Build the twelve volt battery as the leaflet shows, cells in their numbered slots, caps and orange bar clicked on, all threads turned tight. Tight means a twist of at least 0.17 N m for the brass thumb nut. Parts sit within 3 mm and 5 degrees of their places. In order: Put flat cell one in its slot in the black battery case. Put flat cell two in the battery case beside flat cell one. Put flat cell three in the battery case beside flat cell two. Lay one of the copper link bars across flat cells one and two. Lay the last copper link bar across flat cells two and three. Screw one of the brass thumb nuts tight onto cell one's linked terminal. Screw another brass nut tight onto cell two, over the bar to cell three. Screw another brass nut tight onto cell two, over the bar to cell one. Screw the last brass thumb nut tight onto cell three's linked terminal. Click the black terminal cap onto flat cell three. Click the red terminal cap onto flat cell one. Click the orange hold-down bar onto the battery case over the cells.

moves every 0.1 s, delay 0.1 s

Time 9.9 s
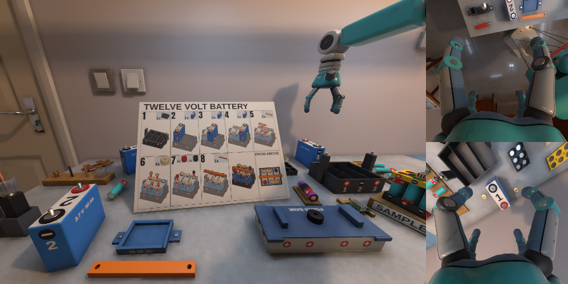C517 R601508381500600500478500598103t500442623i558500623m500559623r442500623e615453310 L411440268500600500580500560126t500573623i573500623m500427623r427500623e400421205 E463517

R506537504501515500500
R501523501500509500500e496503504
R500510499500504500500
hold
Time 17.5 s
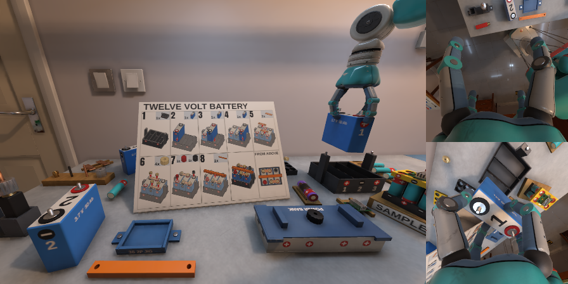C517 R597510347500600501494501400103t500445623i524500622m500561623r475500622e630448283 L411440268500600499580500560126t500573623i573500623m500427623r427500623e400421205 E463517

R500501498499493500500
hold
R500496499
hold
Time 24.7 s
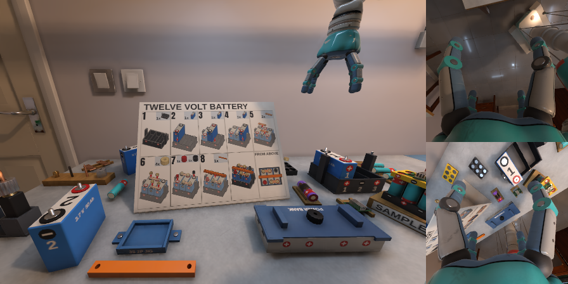C517 R580492348500600500509500400125t500430623i569500624m500569624r431500624e626448292 L392480232500600501580499560126t500573623i573500623m500427623r427500623e382437161 E463517

R457496492500499500500 L485531470
R469499494 L489522478
R476500495500499501500 L494513487
R471502494 L498505494
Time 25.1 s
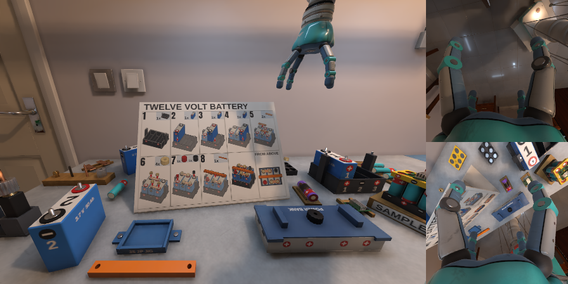C517 R560489344500600500510500401126t500430623i569500623m500569623r431500623e619448303 L385495219500600500580500560126t500573623i573500623m500427623r427500623e383444147 E463517

R460503492500499500500
R448503489500498500500
R441503487e463499532 L499499500
R439504484500498501500
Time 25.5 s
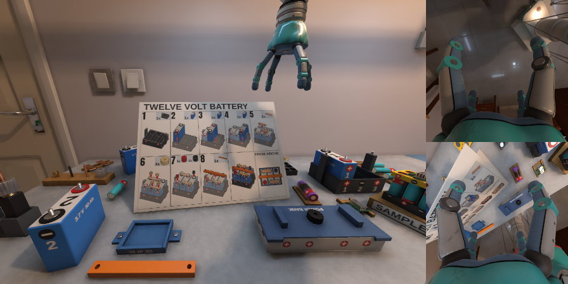C517 R541490340500600500513500401126t500430623i569500623m500569623r431500623e610449313 L385496218500600500580500560126t500573623i573500623m500427623r427500623e383445146 E463517

R439503482
R439504480500498500500
R440503480500498500500
R440503479500498501500e443497516
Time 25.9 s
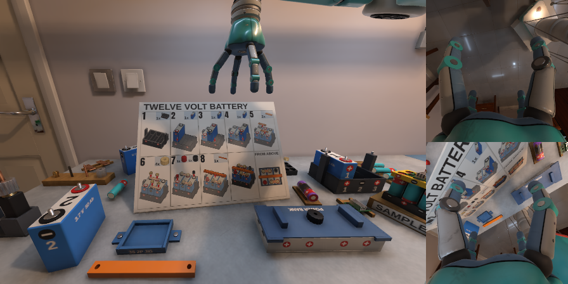C517 R514493332500600500515500401126t500430623i569500623m500569623r431500623e589449326 L385496218500600500580500560126t500573623i573500623m500427623r427500623e383445146 E463517

R440503477500498501500
R441503475500498500500
R442503474500498500500
R442503474500498501500e440499496
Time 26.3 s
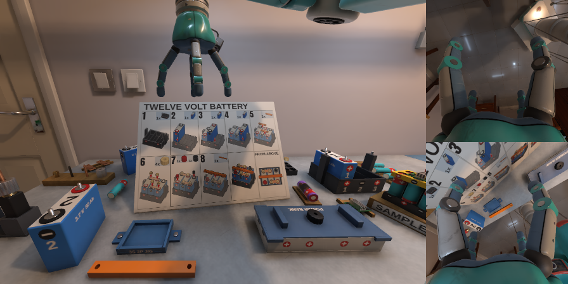C517 R488494322501600500518500402126t500430623i569500623m500569623r431500623e563448331 L385496218500600500580500560126t500573623i573500623m500427623r427500623e383445146 E463517

R442503474500498501500
R442502474
R442503474500498501500
R442507474e443504476
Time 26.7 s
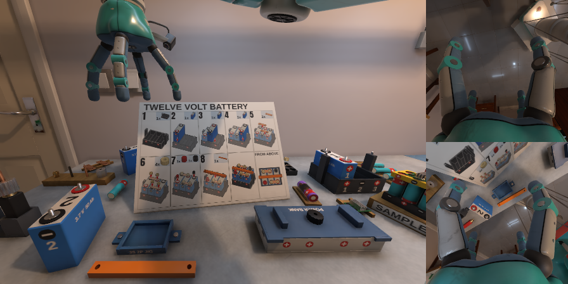C517 R466496313500600500520500402126t500430623i569500623m500569623r431500623e537449328 L385496218500600500580500560126t500573623i573500623m500427623r427500623e383445146 E463517

R445514475501498501500e446506472
R453527478501498500500
R462540481500498501500
R476548489500498501500 L501498500
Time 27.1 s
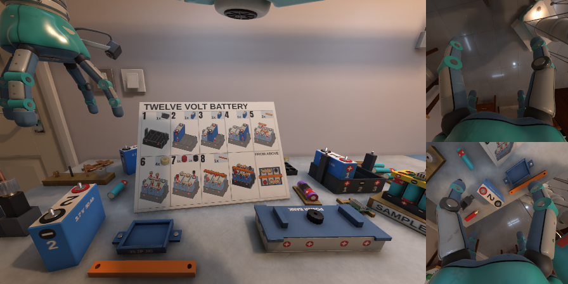C517 R441505301501600500523500403126t500430623i569500623m500569623r431500623e514453317 L385496218500600500580500560126t500573623i573500623m500427623r427500623e383445146 E463517

R488547494
R496536497
R499521498500499501500
R501509500
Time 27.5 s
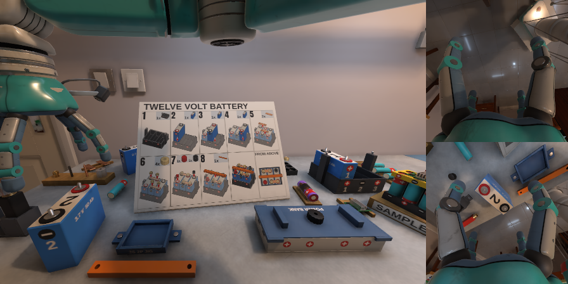C517 R435523299500600500525500403126t500430623i569500623m500569623r431500623e507464313 L385496219500600500580500560126t500573623i573500623m500427623r427500623e383445146 E463517

R501502500
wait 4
L501498499
hold
L501498499
hold
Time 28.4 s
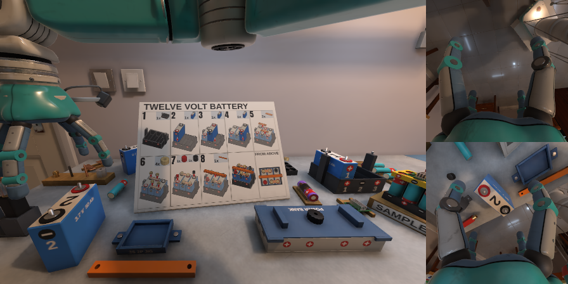C517 R435525299499600500526500403126t500430623i569500623m500569623r431500623e507466314 L385495218500600500580500560126t500573623i573500623m500427623r427500623e383445146 E463517

hold
Rt500502500i490500501m500498500r511500502
Ri478500504r524500504
Ri478500503r523500503
Ri481500501r519500501
Ri487500499r513500499
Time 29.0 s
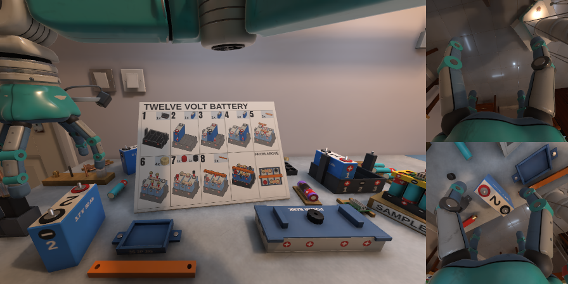C517 R435525299499600500526500403122t500432623i552500626m500567624r449500626e507466314 L385495218500600500580500560126t500573623i573500623m500427623r427500623e383445146 E463517

Ri490500498r510500498
Ri492500497r507500497
hold
hold
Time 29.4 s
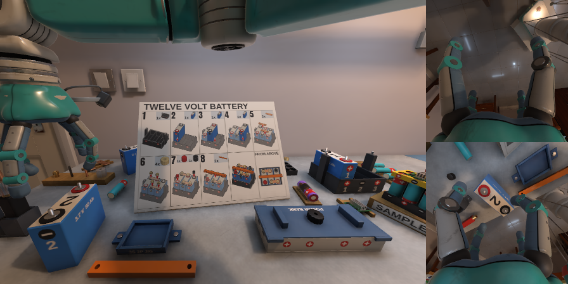C517 R435525299499600500525500403122t500432623i538500625m500567624r463500624e507466314 L385495218500600500580500560126t500573623i573500623m500427623r427500623e383445146 E463517

hold
R500504499e497498498
R499511499e497503498
R497520498
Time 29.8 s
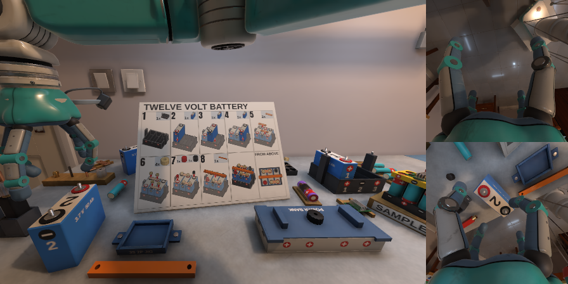C517 R435527299499600500525500403122t500432623i535500623m500567624r465500623e507466313 L385496218500600500580500561126t500573623i573500623m500427623r427500623e383445145 E463517

R497529498500500499500
R498530499
R499527499
R500520499
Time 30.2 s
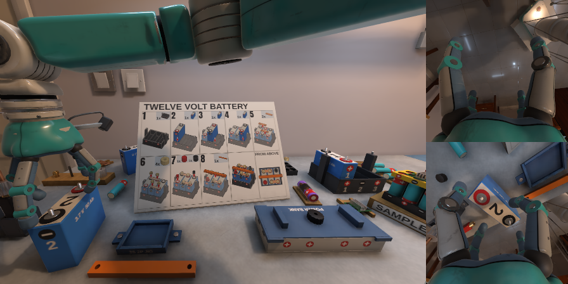C517 R434538299500600500526500403122t500432623i535500623m500567624r465500623e505472312 L385496218500600500580500560126t500573623i573500623m500427623r427500623e383445145 E463517

R501514499
R501506499
hold
hold
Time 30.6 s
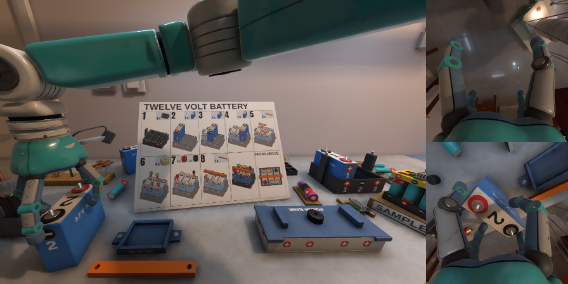C517 R434544299500600500525500403122t500432623i535500623m500567624r465500623e504476311 L385496218500600500580500560126t500573623i573500623m500427623r427500623e383445146 E463517

Rt500507501i496500500m500497500r504500500
Rt500514500i495500500m500496500r505500500
Rt500514500i495500500m500496500r505500500
Rt500506499i495500500m500496499r505500500
Ri495500500m500496500r505500500
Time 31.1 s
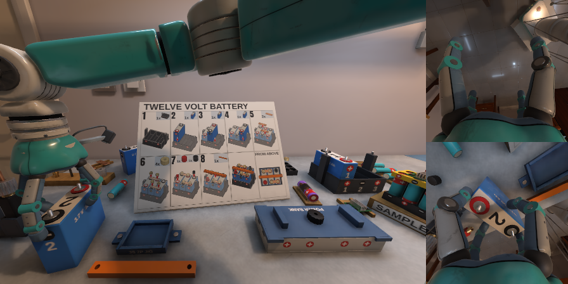C517 R434544299500600500525500403108t500442623i530500623m500564623r470500623e504476311 L385496218500600500580500560126t500573623i573500623m500427623r427500623e383444145 E463517

Ri495500500m500501500r505500500
Ri495500500r505500500
Ri499500500r502500500
Rt500524499i479500490m500473501r521500490
Rt500541493i461500473m500447492r538500474
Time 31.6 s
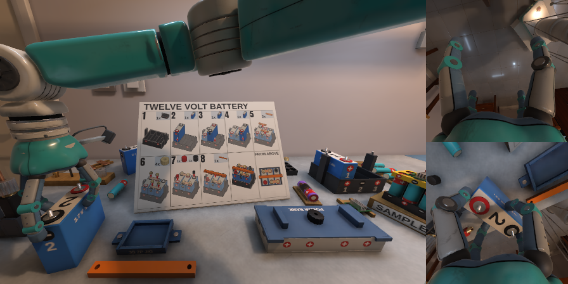C517 R434544299500600500525500403108t500442622i526500624m500564623r474500623e504476311 L385496218500600500580500560126t500573623i573500623m500427623r427500623e383445145 E463517

Rt500552484i453500457m500432478r547500458
Ri454500458m500433478
Ri454500459
Rr545500460
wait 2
R500491499
R501481499501501500500
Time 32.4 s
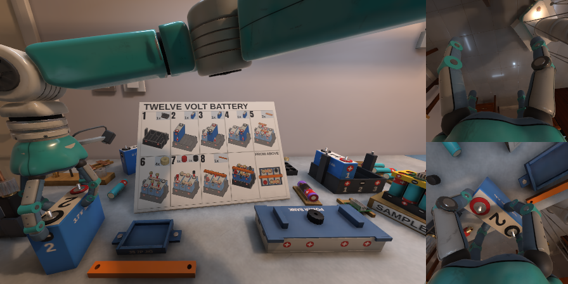C517 R434544299500600500525500403103t500445622i524500622m500561623r476500622e504476311 L385496218500600500580500560126t500573623i573500623m500427623r427500623e383444145 E463517

R501463500
R503446501500501501500e505469505
R507436503500502501500e511464507
R513434506500502500500e514464508
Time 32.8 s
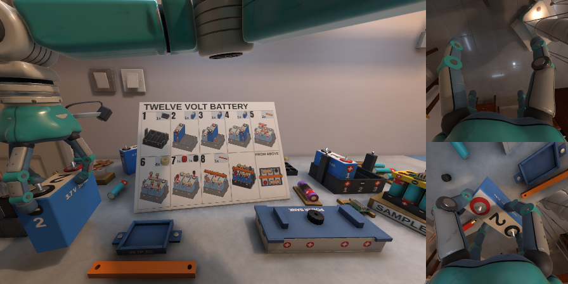C517 R435528299500600500524500403103t500445622i524500622m500561623r476500622e506469312 L385496218500600500580500560126t500573623i573500623m500427623r427500623e383445145 E463517

R522438508e520466511
R529440512500502500500e529467515
R539449516e536474519
R545455519500502500500e542477520
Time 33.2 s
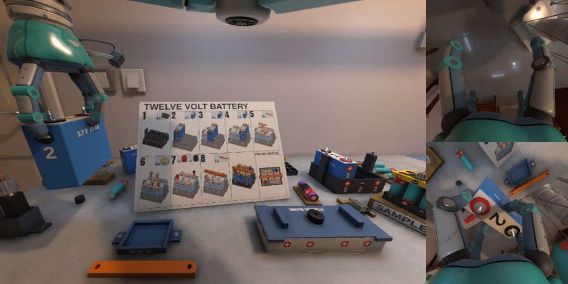C517 R445504304500600500521500402103t500445622i524500622m500561623r476500622e514455317 L385496218500600500580500560126t500573623i573500623m500427623r427500623e383445145 E463517

R551465521e548482520
R554472523500502500500e553487519
R556479524e554491516
R558483525500502499500e557494513
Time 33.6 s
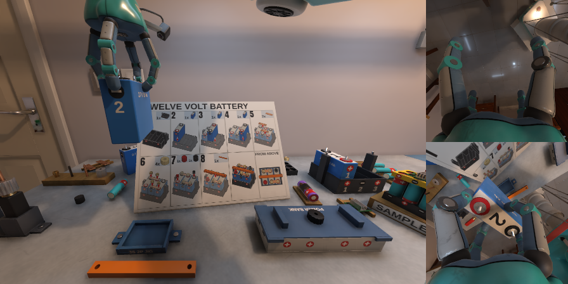C517 R467491313499600500519500402103t500445622i524500622m500561623r476500622e535447326 L385496218500600500580500560126t500573623i573500623m500427623r427500623e383445145 E463517

R558486525e558497509
R558486524500502500500e558498504
R558486523e559499499
R559486523500502500500t500549485i455500460m500434479r545500461e558499494
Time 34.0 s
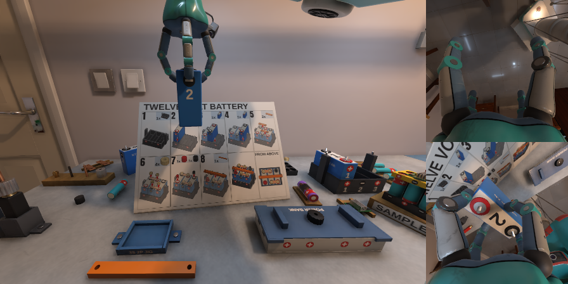C517 R491487324500600501517501401103t500445622i524500622m500561623r476500622e560446330 L385496218500600500580500560126t500573623i573500623m500427623r427500623e383444145 E463517

R559486521e556499490
R560485520500502500500e555501486
R560485518e553500481
R561485517500502500500e551500477
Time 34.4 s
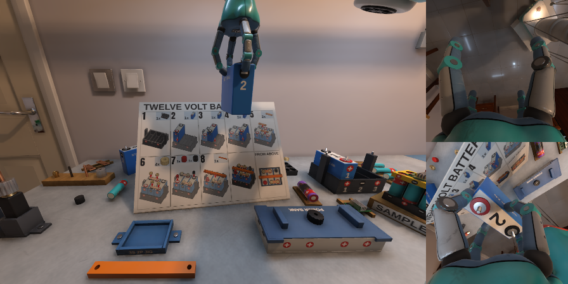C517 R513483333499600500515501401103t500445622i524500622m500561623r476500622e584446326 L385496218500600500580500560126t500573623i573500623m500427623r427500623e383445145 E463517

R561485515501502500500e548501474
R561485514501502501500e546502470
R561485512501502501500
R561484511502502501500
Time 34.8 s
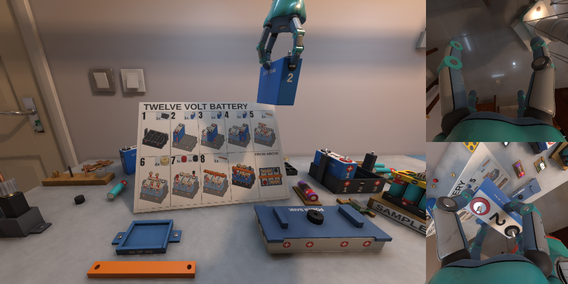C517 R540478340498600501512501401103t500445622i524500622m500561623r476500622e606446315 L385496218500600500580500560126t500573623i573500623m500427623r427500623e383445145 E463517

R562484509502501501500
R563484508502501502500
R563486507501502501500
R563490507501502500500
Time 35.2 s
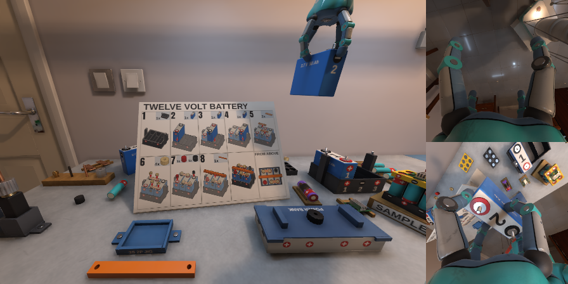C517 R570473346495600504509504401103t500445622i524500622m500561623r476500622e620447300 L385495218500600500580500560126t500573623i573500623m500427623r427500623e383445145 E463517

R561499506
R560508506500502499500e515506475
R554522505499502498500
R545536505499502498500
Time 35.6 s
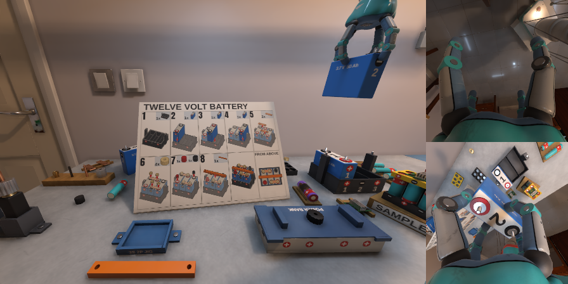C517 R596476349496600504506504400103t500445622i524500622m500561623r476500622e628449288 L385496218500600500580500560126t500573623i573500623m500427623r427500623e383445145 E463517

R533547503498501498500
R521552501498501498500
R511553500499501498500i455500461m500435479r545500462
R504547500499502499500
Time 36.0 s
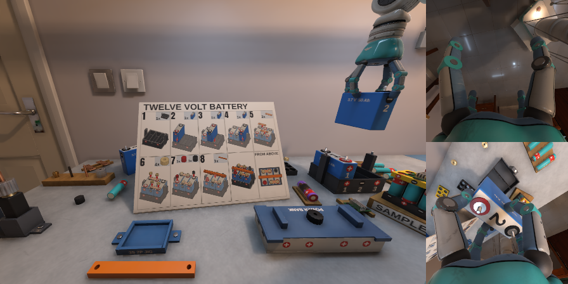C517 R609498350499600501505501400103t500445622i524500622m500561623r476500622e631450281 L385496218500600500580500560126t500573623i573500623m500427623r427500623e383445145 E463517

R500533499
R499517499
R500505499500500499500
hold
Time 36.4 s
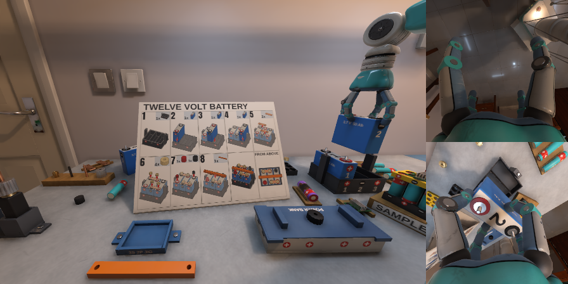C517 R609512350499600500503500400103t500445622i524500622m500561623r476500622e631450281 L385496218500600500580500560126t500573623i573500623m500427623r427500623e383445145 E463517

hold
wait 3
R499495498
hold
R500495499
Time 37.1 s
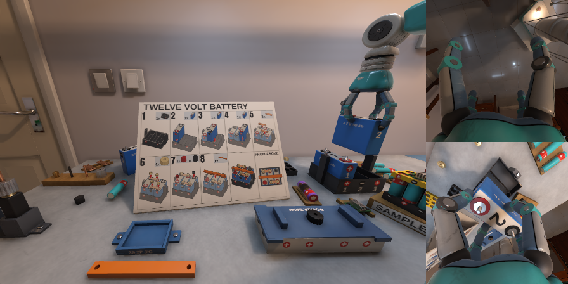C517 R609512350500600500503500400103t500445622i524500622m500561623r476500622e631450281 L385496218500600500580500560126t500573623i573500623m500427623r427500623e383445145 E463517

hold
hold
R499500500
R499505501
R500514500e500504504
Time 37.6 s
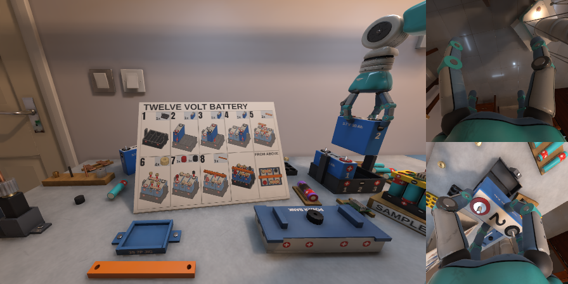C517 R609513351500600500503500400103t500445622i524500622m500561623r476500622e631450282 L385496218500600500580500560126t500573623i573500623m500427623r427500623e383445145 E463517

R500521500
R500525499
R500526499
R500522499i455500463r545500463
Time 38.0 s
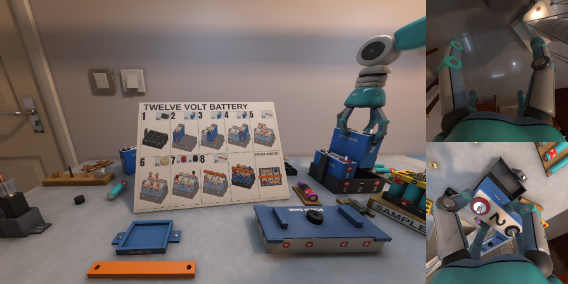C517 R609525351500600500503500400103t500445622i524500622m500561623r476500622e631451284 L385496218500600500580500560126t500573623i573500623m500427623r427500623e383445145 E463517

R500517499
R500512499
R500508498
R500503498
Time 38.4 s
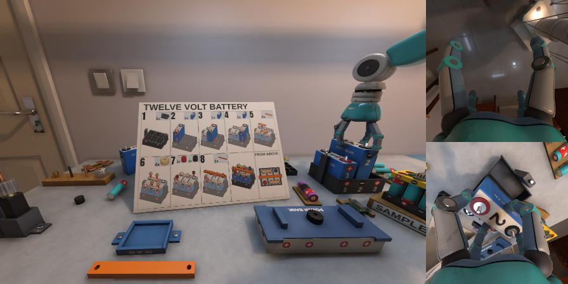C517 R609533351500600500503500400103t500445622i524500622m500561623r476500622e629451287 L385496218500600500580500560126t500573623i573500623m500427623r427500623e383445145 E463517

hold
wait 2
Ri480500490m500436479r519500490
Ri523500504m500436480r477500504
Ri523500503r477500503
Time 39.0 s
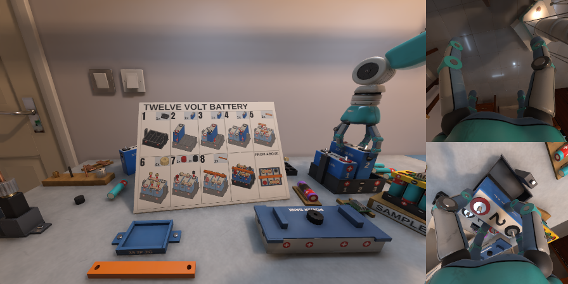C517 R609534351500600500503500400103t500445622i525500623m500561623r475500622e629451287 L385496218500600500580500560126t500573623i573500623m500427623r427500623e383445145 E463517

Ri523500502r477500502
Ri524500499r476500499
Ri524500497r476500497
Ri524500495r476500495
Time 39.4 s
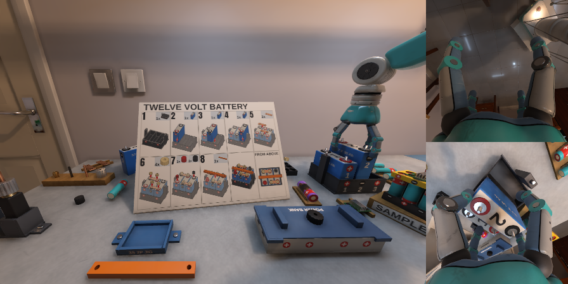C517 R609534351500600501503501400102t500445622i554500626m500561623r446500625e629451287 L385496218500600500580500560126t500573623i573500623m500427623r427500623e383445145 E463517

Ri523500492r477500492
R500496499499500500500i523500490r477500490
Ri520500490r481500490
Ri515500491r485500492
